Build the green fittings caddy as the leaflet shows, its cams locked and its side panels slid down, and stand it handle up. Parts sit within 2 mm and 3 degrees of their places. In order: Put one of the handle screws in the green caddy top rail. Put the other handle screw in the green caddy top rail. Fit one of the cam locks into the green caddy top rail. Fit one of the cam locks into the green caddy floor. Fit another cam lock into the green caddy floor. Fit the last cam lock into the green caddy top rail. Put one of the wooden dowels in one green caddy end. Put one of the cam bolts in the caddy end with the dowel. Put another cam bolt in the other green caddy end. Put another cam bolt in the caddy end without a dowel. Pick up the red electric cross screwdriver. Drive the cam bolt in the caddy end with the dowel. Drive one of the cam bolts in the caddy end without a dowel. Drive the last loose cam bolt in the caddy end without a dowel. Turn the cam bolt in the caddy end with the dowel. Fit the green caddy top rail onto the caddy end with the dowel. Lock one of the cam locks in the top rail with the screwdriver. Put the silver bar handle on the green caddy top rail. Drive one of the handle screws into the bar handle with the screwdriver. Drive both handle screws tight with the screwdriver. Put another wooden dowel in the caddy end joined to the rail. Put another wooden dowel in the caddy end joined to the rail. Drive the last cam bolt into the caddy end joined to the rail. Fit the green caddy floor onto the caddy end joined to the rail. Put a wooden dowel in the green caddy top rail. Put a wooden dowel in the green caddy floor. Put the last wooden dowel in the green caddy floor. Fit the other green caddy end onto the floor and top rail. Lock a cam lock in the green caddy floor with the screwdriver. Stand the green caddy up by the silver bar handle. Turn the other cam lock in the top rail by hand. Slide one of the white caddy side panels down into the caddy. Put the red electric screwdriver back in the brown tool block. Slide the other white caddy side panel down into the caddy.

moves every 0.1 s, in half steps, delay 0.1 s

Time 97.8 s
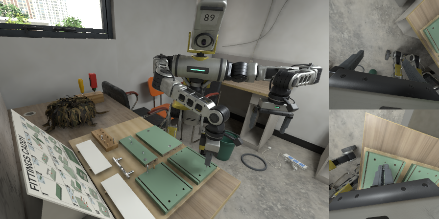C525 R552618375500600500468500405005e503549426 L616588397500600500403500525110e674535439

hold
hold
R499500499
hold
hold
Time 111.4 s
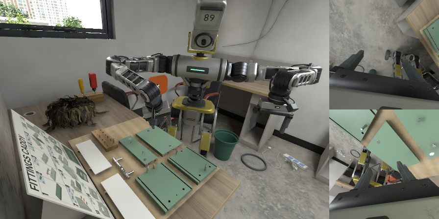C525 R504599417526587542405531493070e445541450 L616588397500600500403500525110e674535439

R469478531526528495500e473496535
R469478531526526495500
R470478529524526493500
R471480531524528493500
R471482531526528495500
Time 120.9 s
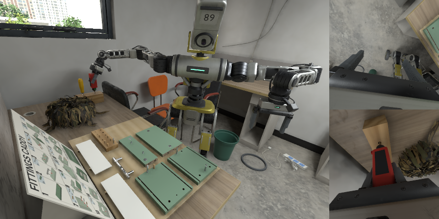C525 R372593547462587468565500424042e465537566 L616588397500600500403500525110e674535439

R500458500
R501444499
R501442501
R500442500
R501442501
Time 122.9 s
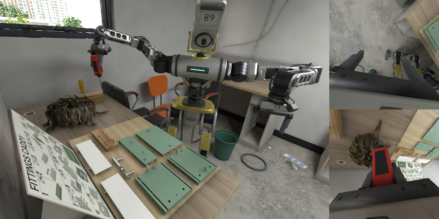C525 R403554501495588453596491474042e466523563 L616588397500600500403500525110e674535439

R552500404497468497500
R552500407497468497500
R552500407497468497500
R555500407497466497500
R555502407499466499500
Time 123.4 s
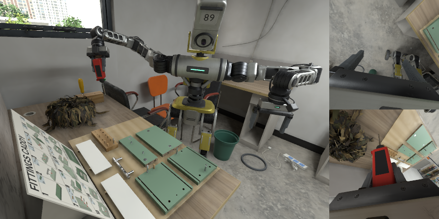C525 R417555475512587452599489504042e456523557 L616588397500600500403500525110e674535439

R556502409497468500500e445512450
R558502410496468499500e443522444
R558500410496468499500
R559502412497468500500
R560502413497468500500
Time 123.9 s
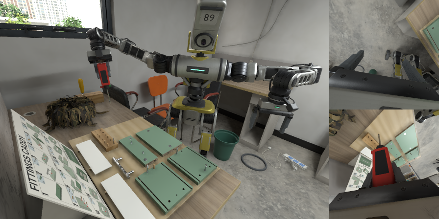C525 R432556450527586457593488535042e441526542 L616588397500600500403500525110e674535439

R559502414497468500500
R559502414497468500500
R562504414497468500500
R563504413494468500500e475578363
R565504414496466501500e494562360
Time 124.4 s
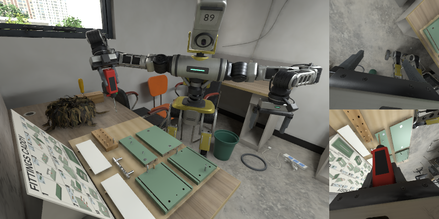C525 R449557427539585465578489561042e427542513 L616588397500600500403500525110e674535439

R566504416496466501500
R566506419496468501500
R566508419496468501500
R567508420496466501500e534504394
R567510420494466503500e536490406
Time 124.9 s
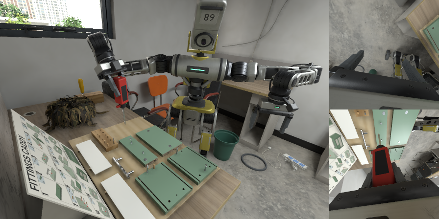C525 R466559404547585476555493583042e430554478 L616588397500600500403500525110e674535439

R566510422494468503500e543490410
R567512423496468504500e552492413
R567516423496466504500
R567516423494466503500
R567518426494468503500
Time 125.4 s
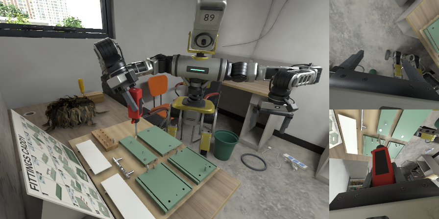C525 R485563383550586489526497596042e443551453 L616588397500600500403500525110e674535439

R559528434494472503500
R547538445496476501500
R524544468497486500500
R506544489
R497528500
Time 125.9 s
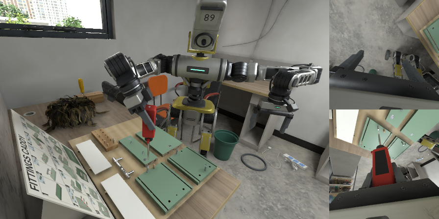C525 R497572369550586497505500600042e460549438 L616588397500600500403500525110e674535439

hold
R500498500
hold
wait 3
R499506501501502501500
R497514503
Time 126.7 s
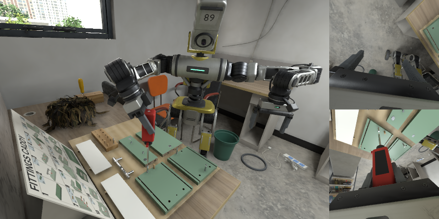C525 R497575369551586497506500600042e459551438 L616588397500600500403500525110e674535439

R497516500501502499500
R497512500
R500508500
R500504500
R500504500
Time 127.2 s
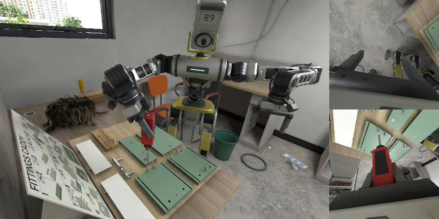C525 R496579369551586497507499600042e459553439 L616588397500600500403500525110e674535439

R499504501
R499506501
R499504501
R500506500
R500508500
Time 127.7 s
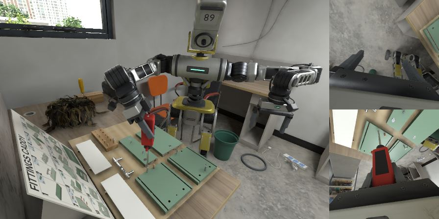C525 R496580369551586497507500600042e459553439 L616588397500600500403500525110e674535439

hold
hold
hold
hold
R500510500
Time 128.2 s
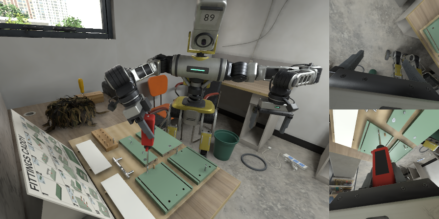C525 R496580369551586496507500600042e459554439 L616588397500600500403500525110e674535439

R500512500
hold
R499514501
hold
hold
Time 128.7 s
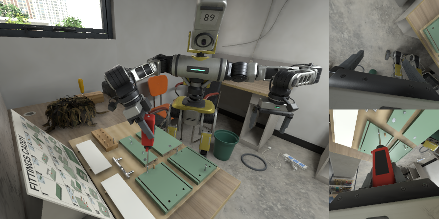C525 R496580369551586496507500600042e458554439 L616588397500600500403500525110e674535439

R500514500
hold
hold
hold
R500514500
